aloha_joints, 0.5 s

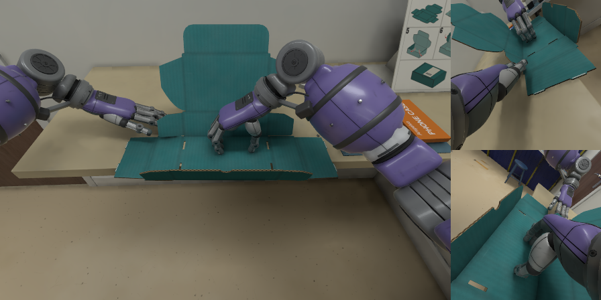R joints 93 24 -47 85 81 -84 -44, 554 -25 777, 1 0 -100, 0 100 0, 56, tips 15 11 125, 21 81 125, 4 81 125, -12 82 122. L joints 103 45 -65 61 111 -73 -72, 616 239 749, 2 -8 -100, -20 98 -8, 29, tips 55 -104 74, 26 -143 97, 4 -153 102, -18 -145 97. Torso joints 262. Base. Head 0 47. Camera 206 0 1144, 68 0 -73, 0 -100 0
[1.800, 0.784, -1.130, 1.064, 1.934, -1.279, -1.256, 0.30, 0.055, -0.104, 0.074, 0.026, -0.143, 0.097, 0.004, -0.153, 0.102, -0.018, -0.145, 0.097, 1.619, 0.411, -0.820, 1.482, 1.408, -1.474, -0.765, 0.58, 0.015, 0.011, 0.125, 0.021, 0.081, 0.125, 0.004, 0.081, 0.125, -0.012, 0.082, 0.122, 0.262, 0.000, 0.000, 0.000, -0.003, 0.821]

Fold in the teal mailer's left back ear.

[1.833, 0.816, -1.142, 1.289, 1.916, -1.380, -1.209, 0.30, 0.056, -0.104, 0.075, 0.026, -0.143, 0.097, 0.004, -0.152, 0.103, -0.018, -0.145, 0.097, 1.601, 0.411, -0.825, 1.469, 1.401, -1.460, -0.782, 0.55, 0.015, 0.014, 0.124, 0.022, 0.082, 0.126, 0.003, 0.082, 0.126, -0.012, 0.082, 0.122, 0.261, 0.000, 0.000, 0.000, -0.003, 0.821]
